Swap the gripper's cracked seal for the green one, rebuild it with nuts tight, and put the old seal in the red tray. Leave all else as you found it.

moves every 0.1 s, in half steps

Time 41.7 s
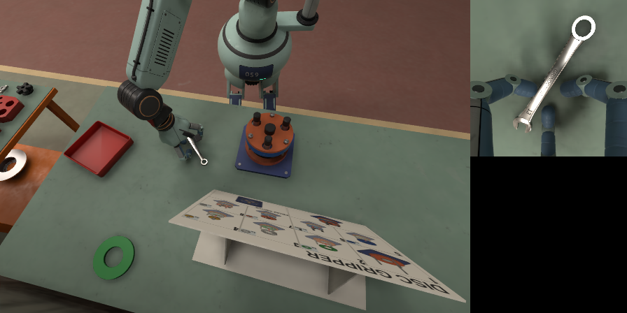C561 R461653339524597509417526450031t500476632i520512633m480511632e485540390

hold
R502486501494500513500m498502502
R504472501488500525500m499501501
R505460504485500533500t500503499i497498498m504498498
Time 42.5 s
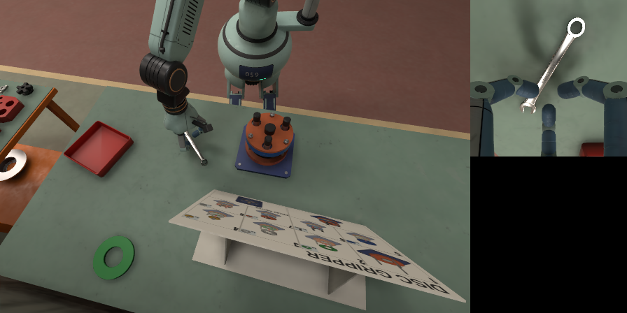C561 R462644339500600498414499450027t500478632i518511632m482511632e495526398

Ri502501501m498501501
R500504500
R500518500
R500534500500498500500
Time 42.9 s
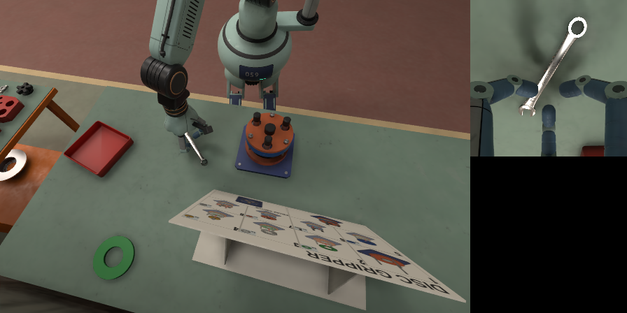C561 R462647339500600498414499449029t500478632i520511632m481511632e495527397

R500538500
R501536498500498500500
R500528500
R500520500
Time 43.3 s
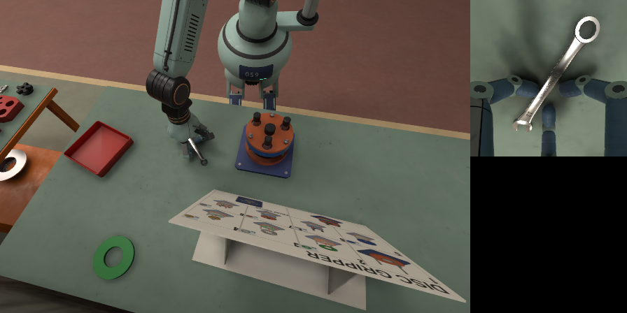C561 R461654339500600499414499448029t500478632i520511632m481511632e493531394

R500510500
hold
Rm500500501
Ri500500501
Rt500500501
hold
Rt500504501i496498501m503498501
R500504500
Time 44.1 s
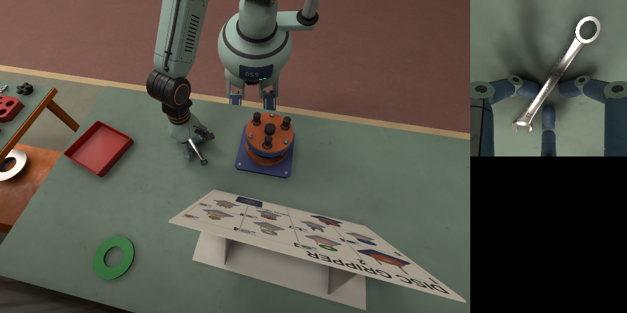C561 R462654339500600498414499448026t500480632i518510632m482511632e493531394

Rt500504501m504498501
Rt500504500i496498500m504498500
Rt500501500i496498500m504498500
Rt500498500i496497500m504497500
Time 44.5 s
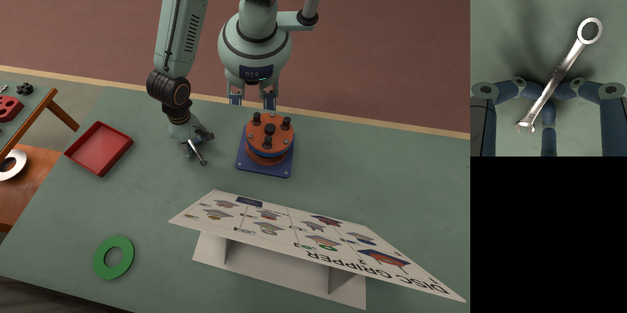C561 R462654339500600498414499448018t500482632i514508632m486509632e493531394

Ri496497500m504497500
Ri496497500
Ri496498500m504497500
Ri496498500
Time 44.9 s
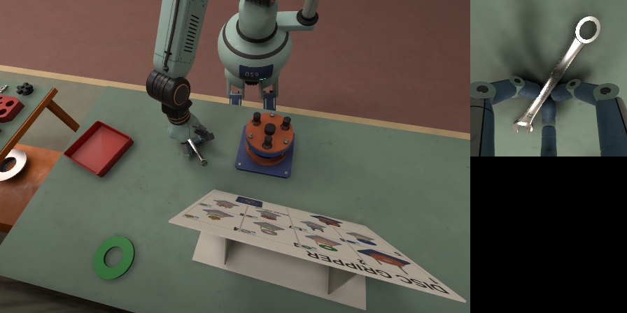C561 R461654339500600498414499448013t500480632i510506632m490506632e493531394

Ri496497500m504497500
Ri496497500m504497500
Ri496497500
R501506503i496497500m504497500
Rm504497500
Rt500503499i498498498m502498498
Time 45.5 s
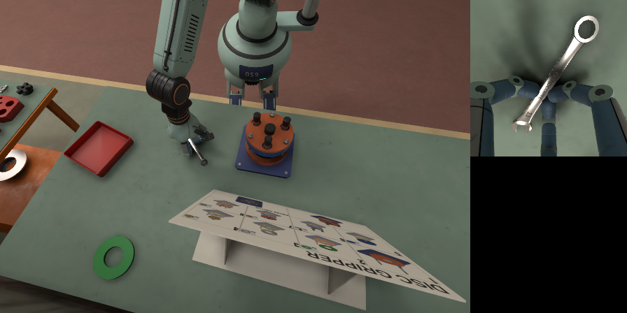C561 R461654339500600498414499448009t500479633i506504633m493505633e493531394

Rt500506498i496497496m504497496
hold
Ri495496497m505497497
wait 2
R501496503
R501488503
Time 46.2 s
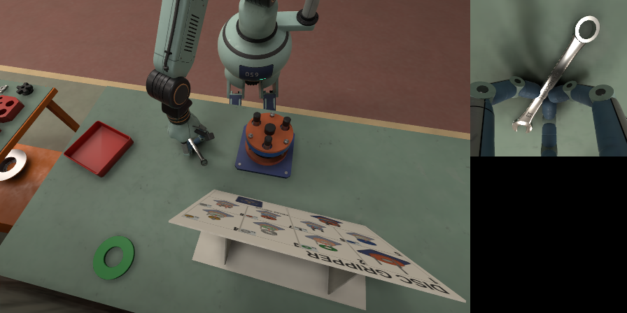C561 R462654339500600498414499448008t500481632i506504633m493505633e493531394

R500482500
R500476500
R500474500
R500476500
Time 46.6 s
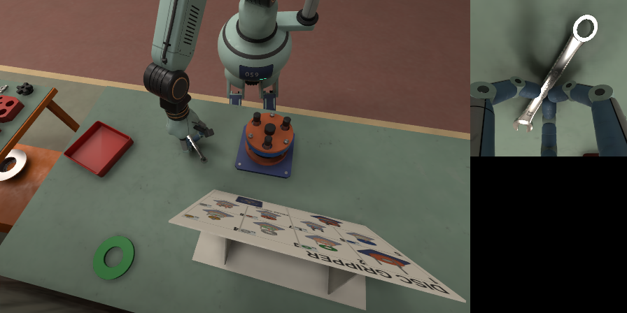C561 R462650339500600498414499448008t500481633i506504633m493505633e494528396

hold
R500496500
hold
hold
R500470500504508495500
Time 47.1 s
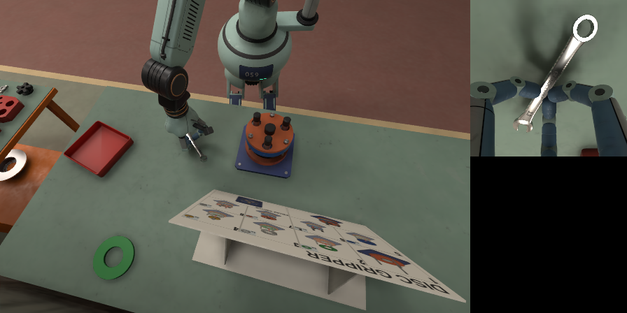C561 R462647339500600498414499448008t500481633i506504633m493505633e495528397

R498440499505524491500
R498424499504556495500
R500420500503584499500
R500416500501598498500
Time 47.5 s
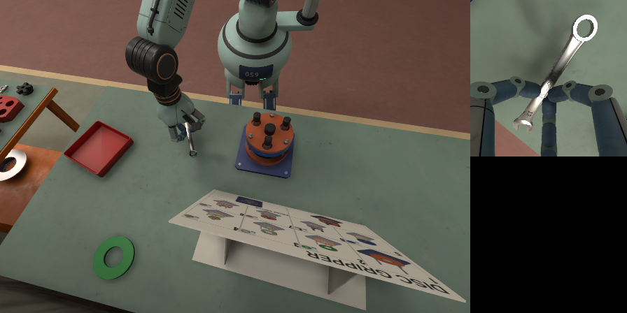C561 R462632339504600500401504485008t500481633i506504633m493505633e496522402

R503416499501602498500
R514422494502602501500
R530434486502600501500
R551460479501600498500
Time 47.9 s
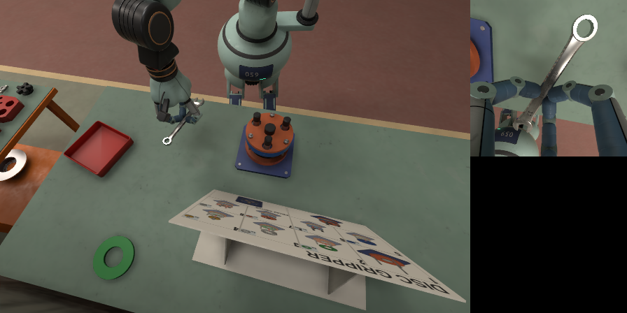C561 R464617338503600497413505550008t500481633i506504633m493505633e501516409

R568482471501602498500
R576498468502602501500
R575506469502596501500
R560528475501568498500
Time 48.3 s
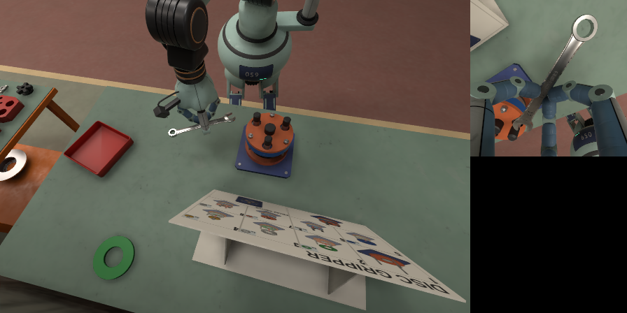C561 R480614331501600495480505598008t500481633i506504633m493505633e507515408

R543550482499538497500
R522556490498516499500
R507548498
R502528501500500500500
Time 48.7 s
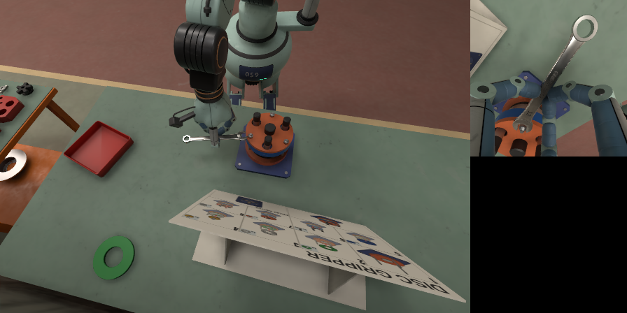C561 R486625328501600495497505600007t500481633i506504633m493505633e508518404

R500510500
hold
hold
R502500501498500499500
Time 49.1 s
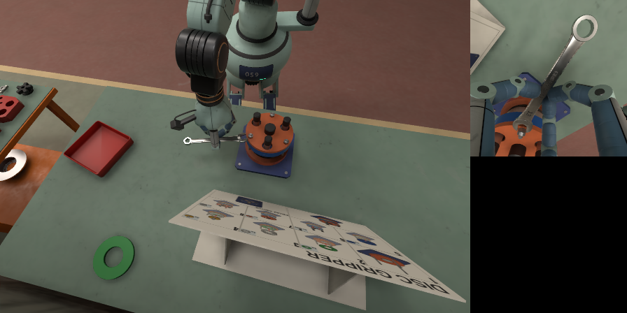C561 R486626328501600495497505600007t500481633i506504633m493505633e508519403

R505502504496500499500
R507504504
R508502502
R508500502
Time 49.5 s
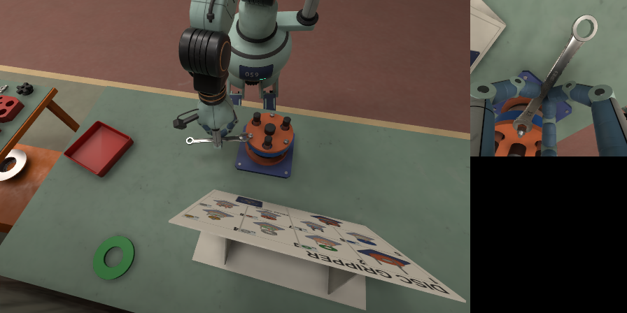C561 R488626329501600493497507600007t500481633i506504633m493505633e509518404

R508498502
hold
hold
hold
R504500501
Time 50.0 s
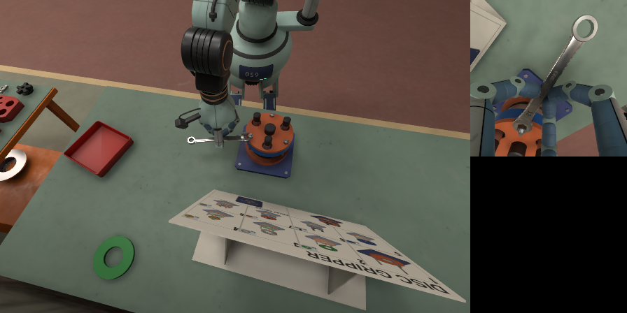C561 R489626329501600493497507600007t500481633i506504633m493505633e509518404

R510500503
R511500504
R510500503
R505500497500492500500
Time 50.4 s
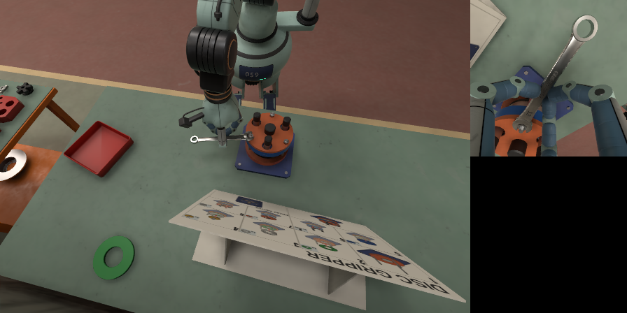C561 R491626330501600493496507600007t500481633i506504633m493505633e510517405

R503500490500486500500
R502500488500482500500
R502498488500482500500
R502498486500482500500t500505497i494495495m505495496
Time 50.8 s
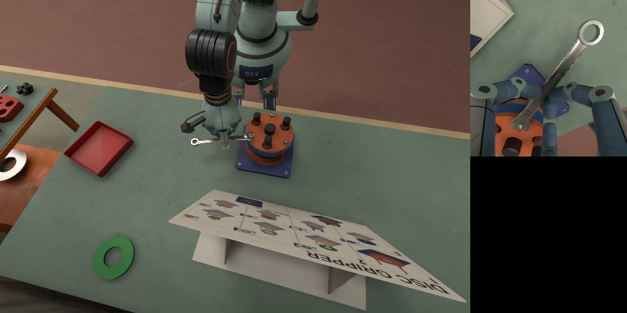C561 R491626328502600494484506598008t500482633i506506633m493506633e510518403

R504500482498480499500
R505500477498474499500
R507500473498468499500t500505498i493492495m506493495
R509500471499466502500t500505497i493492494m507493494
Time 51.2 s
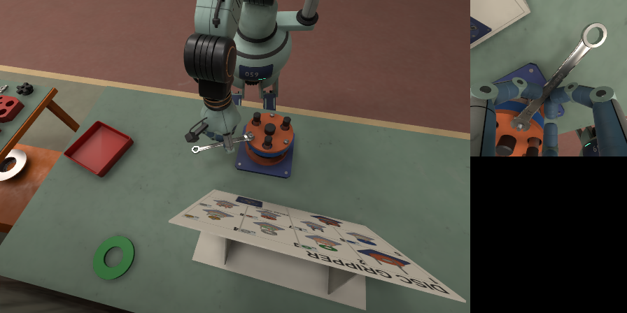C561 R492626325503600494464507593008t500483633i506508634m494507634e509520401

R511500472499466502500t500506497i492491493m508492493
R509500478500466500500t500507496i491492492m508492493
R508498482499466497500t500508495i490492491m509492492
R510500482498466499500
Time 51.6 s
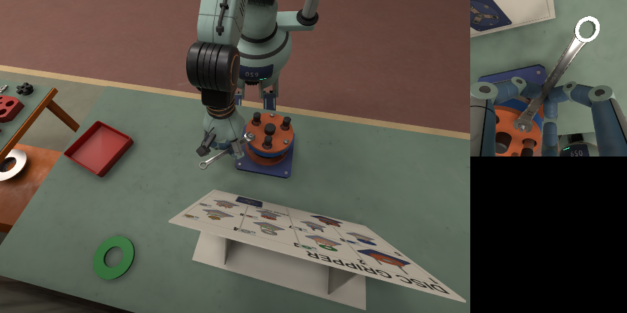C561 R494626320504600494442507581007t500482634i506505634m494506633e509522398

R512500481500466500500
R514500483500466500500
R514500483500466500500
R515500486500466500500
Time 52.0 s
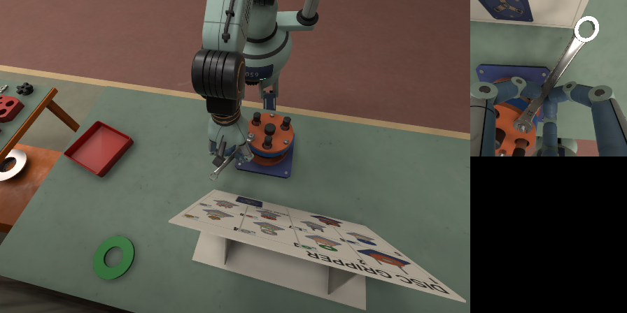C561 R497626316505600496423507563007t500482634i506505634m494506633e510525395

R514500488500470500500
R509500492500482500500
hold
R500500500500498500500
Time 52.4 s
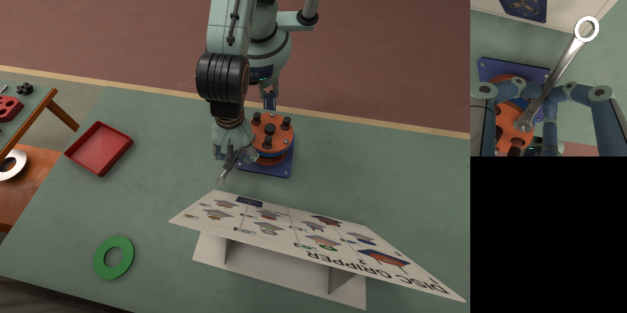C561 R499626315505600496416507554007t500482634i506505634m494506633e510526394

hold
hold
R497498501500506500500
R493498502500512500500
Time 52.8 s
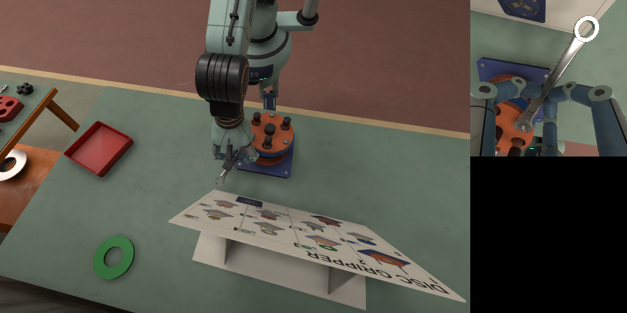C561 R498626315506600496417507556007t500482634i506505634m494506633e510526394

R492500498
R494500487
R492500480
R492500480
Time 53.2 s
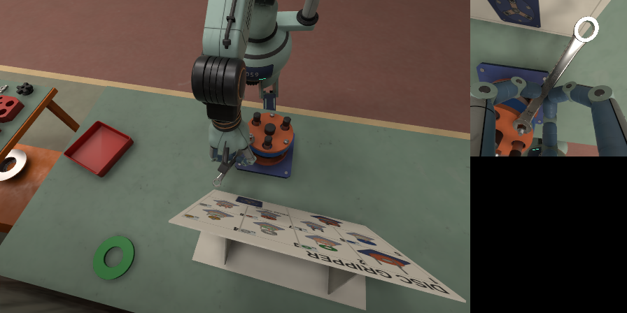C561 R497627313505600496419507558007t500482634i506505634m494505633e510527393

R493498481
R495496484i490493492
R497496491
hold
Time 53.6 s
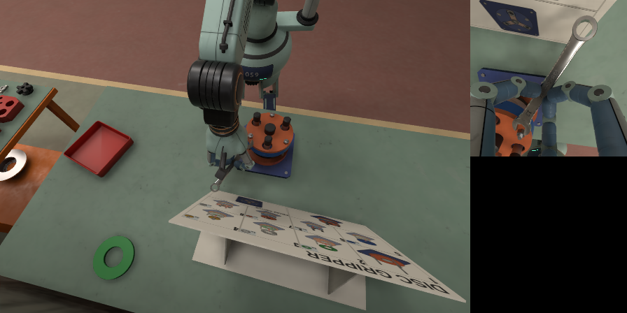C561 R496626310505600496419506558006t500481634i506504633m494504632e509530391

hold
hold
R500482500498500499500
R500462500494500498500
R497444501496498499500
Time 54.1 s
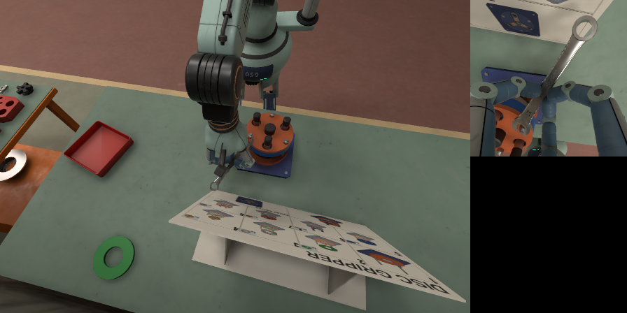C561 R496622310506600494419508558006t500481634i506504633m494504632e509528393

R489436503498490499500
R458448507500464500500
R422468513500436500500
R396484509500420500500
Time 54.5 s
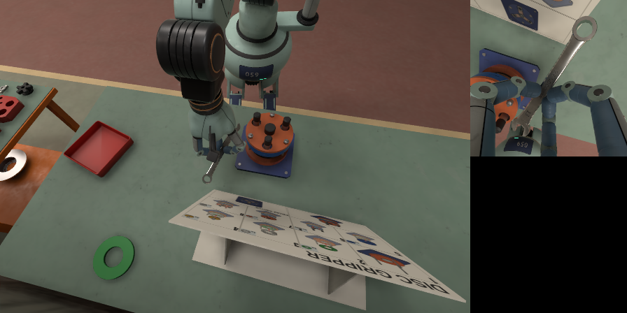C561 R487611312507600495406508534006t500481634i506503633m494504632e506526395

R384496501500414500500
R380502489500412500500
R385502480500412500500
R397506473499418502500
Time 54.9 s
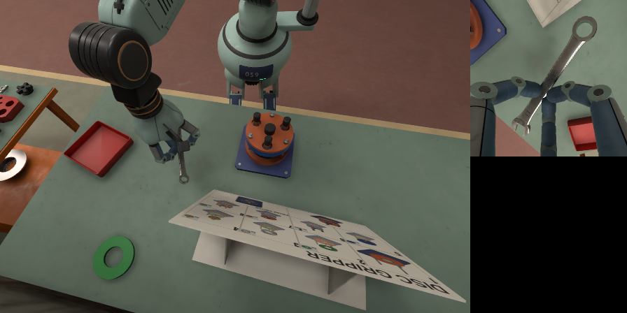C561 R462610310508600500405508470005t500481635i505503633m494503632e492538389

R411512469499428502500
R431536474499426502500
R455578483499420502500
R478606491499416502500
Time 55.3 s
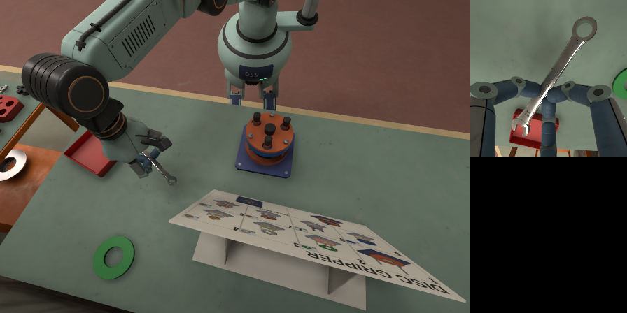C561 R446619306506600504437507423005t500481635i505503633m494503632e482560380

R493610496499416502500
R501600498500434500500
R502586501500464500500
R500570500
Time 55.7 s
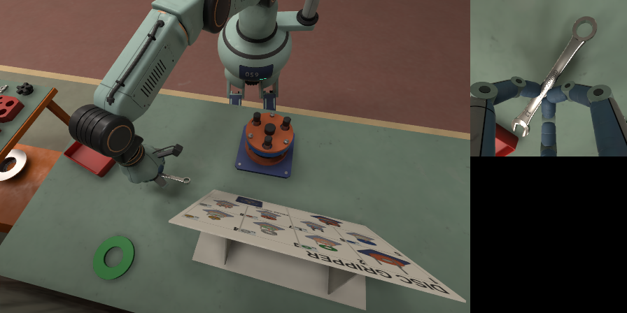C561 R445641305503600507478507403005t500481635i505503633m494503632e482566378

R500554500
R500538500
R502522501
R500510500
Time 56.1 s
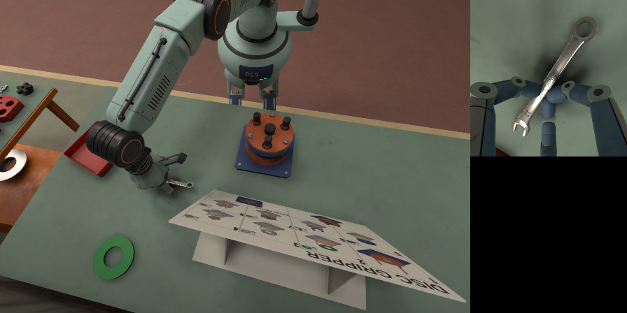C561 R445650305502600507479507403005t500481635i505503633m494503632e482570377

R500508500
R500508500
R500508500
R500506500t500508494i492496494m507496494
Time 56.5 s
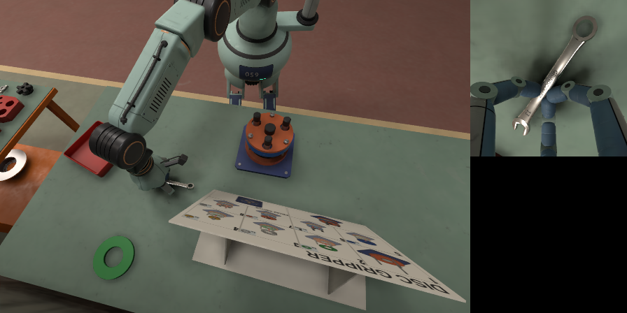C561 R445652305502600506479507403005t500481635i505503633m494503632e482570377

R500504500t500504496i500500497m499500497
Rt500498499i511506500m490506500
Rt500495500i515508501m486508501
Rt500494500i514508501m487507502
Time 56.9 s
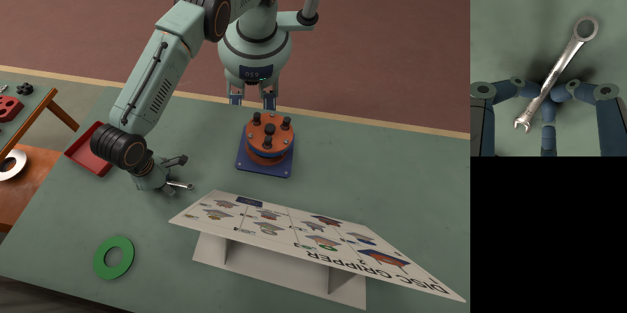C561 R445653305502600506479507403018t500480633i513507632m487508632e482571377

Rt500497499i508505501
Ri503502500
hold
hold
hold
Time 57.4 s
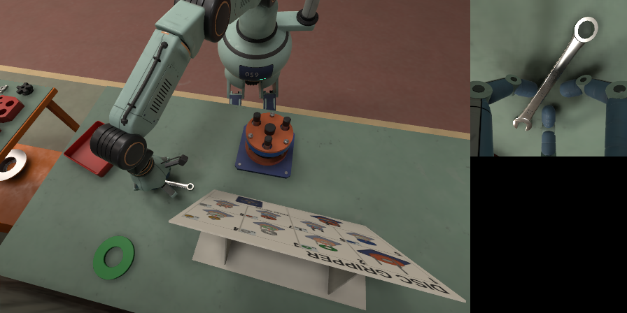C561 R445653305502600506479507403031t500476632i520512633m479512633e482571377

R500488500496500501500
R500474500491500503500
R499462502491500503500
R501460503491498501500
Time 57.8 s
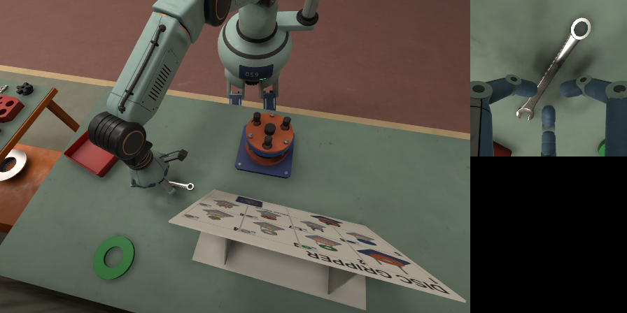C561 R445648305501600501479502402031t500476632i520512632m479512633e483563379

R500474500
R500490500497500501500
hold
hold
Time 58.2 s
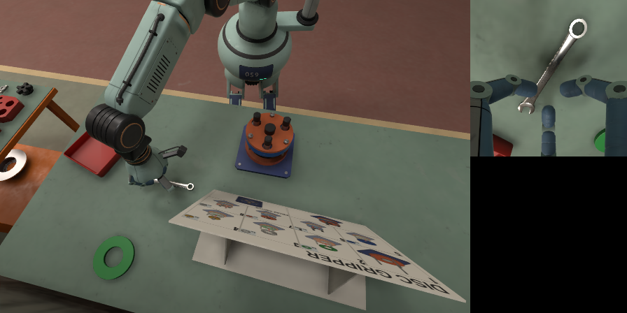C561 R445644305500600499479499402031t500476632i520512632m479512633e484558380

hold
Rt500493506i506503506m494503506
Rt500478514i521512515m479512515
Rt500458515i536521515m464521515
Rt500454508i542524507m458524507
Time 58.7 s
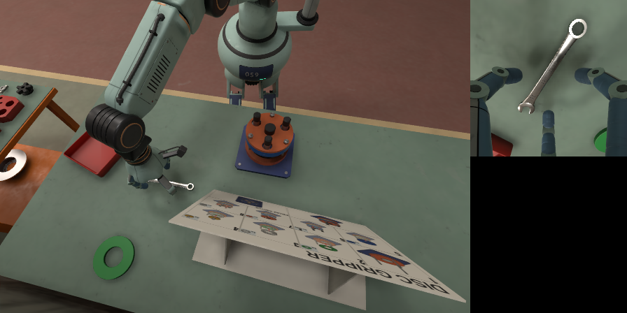C561 R445644305500600499479499402092t500445648i546527649m453527649e484558380

Rt500467501i529517501m472517500
Rt500481497i518510497m483510497
Rt500492498
Rt500496499i503502499
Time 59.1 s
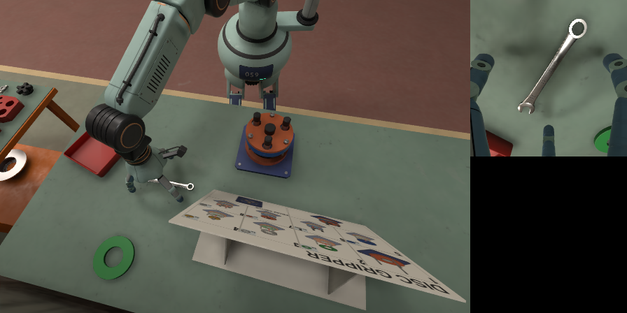C561 R445644305500600499479499402142t500419646i570540647m430540647e484558380

hold
hold
R500488500500512500500t500506500i494497500m505497500
R500476500500524500500t500513500i489494500m510494500
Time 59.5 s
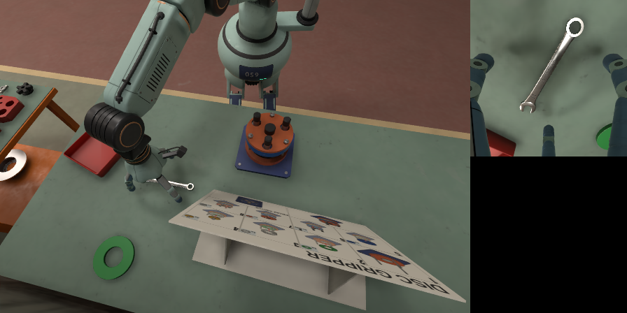C561 R445643305500600499473499404140t500422647i567539647m433539647e484558380

R500468500500530500500t500512500i490494500m510494500
R500466500500534500500t500510500i491494500m509494500
R501460498500540500500t500506500i490494500m510494500
R500454500501544498500t500505500i490494500m510494500
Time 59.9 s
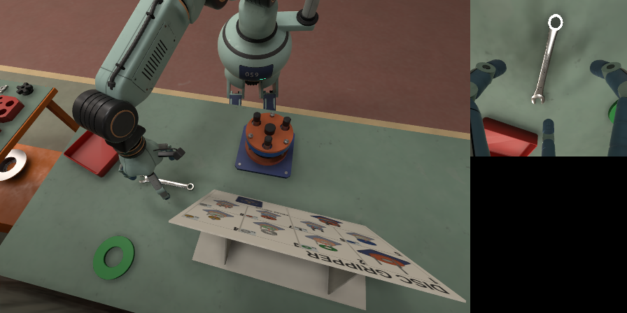C561 R445636305500600498451498413115t500434647i556532647m443532647e484555382

R500452500501546498500t500505500i490494500m510495500
R500450500502548501500t500506500i490494500m510495500
R500448500502550501500t500507500i490494500m510495500
R502448501500552500500t500508500i490494500m510494500
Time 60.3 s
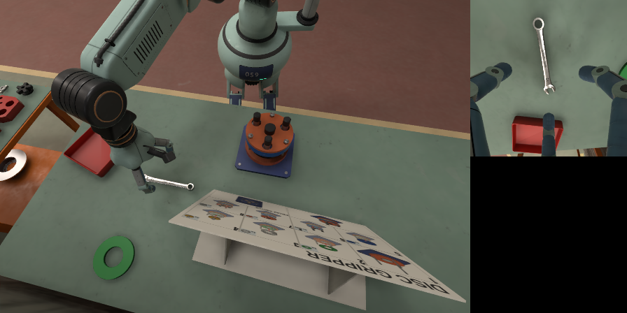C561 R445625305500600499423499436092t500441647i544525647m456526647e485552383

R508450502500552500500t500509500i490494500m510494500
R515452507500550500500t500509500i489494500m510494500
R522454509501550498500t500509500i489494500m511494500
R528458511501550498500t500511500i489494500m511494500
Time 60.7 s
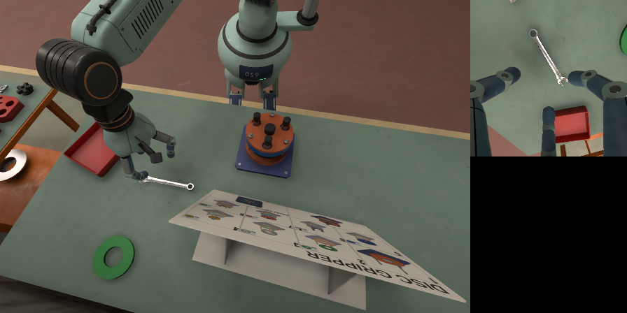C561 R448614306500600499405500470066t500452647i532518647m467519647e487546385

R536474514500550500500t500512500i489494500m511494500
R545488517502552501500t500512500i489494500m511493500
R548498520502552501500t500512500i489494500m511493500
R548500520500550500500t500512500i495497500m505497500
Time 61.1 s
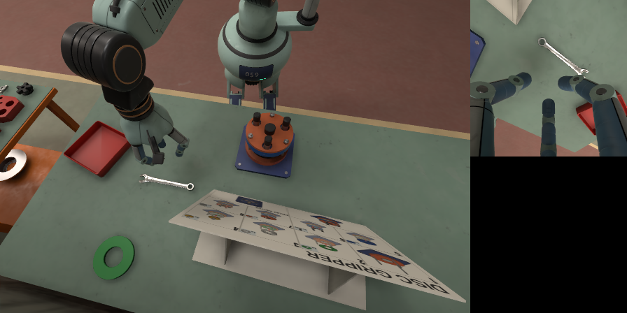C561 R458611310500600499401500513033t500469647i518511647m482511647e493537389

R548500520500550500500t500512500i496497500m505497500
R548498520500550500500t500510500i498499499m502499499
R549498518501550498500t500507497i488493494m512493494
R548500520501550498500t500505500i499500500m501499500
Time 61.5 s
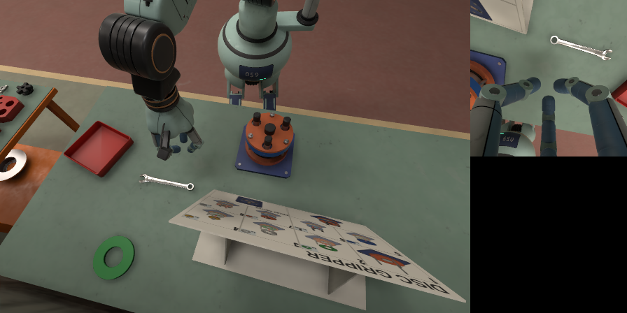C561 R468610314500600499411501545019t500480646i514508646m486508646e499529394

R548500520500550500500t500507497i492495496m508495496
R548500520500550500500t500513494i486492491m514492491
R551500518501552498500t500500501i504502502m496502502
R549500518503552499500
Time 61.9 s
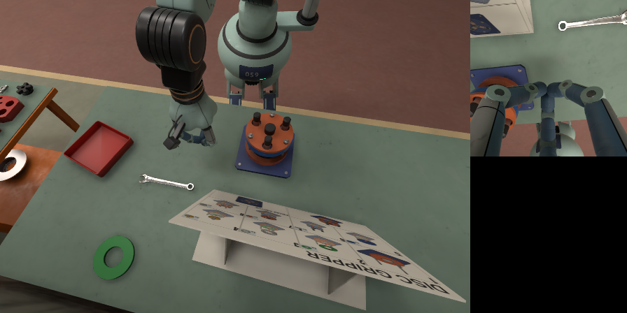C561 R480611318500600498438501578006t500487644i509504643m491504643e505523398

R548500520502552501500
R548498520500552500500
R550500520500550500500
R550500520501548498500
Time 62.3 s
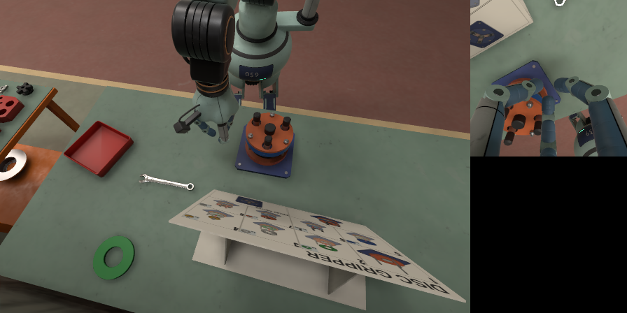C561 R491611323500600499472501596018t500483647i515508647m485508647e510519402

R549500518500540500500m500501500
R546500519502530501500
R546500519500518500500
R545502517501506498500
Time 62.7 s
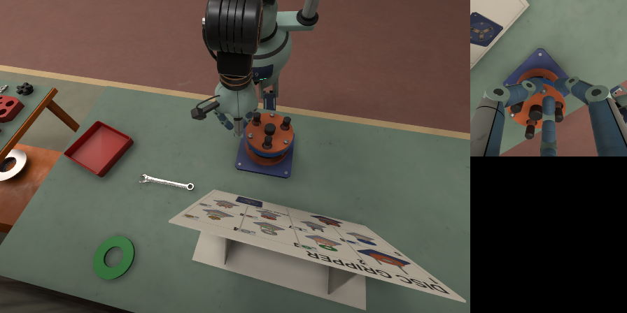C561 R501611326500600498491502600018t500483647i515508647m485509647e514515406

R539504515
R534510513
R528510511
R524510510
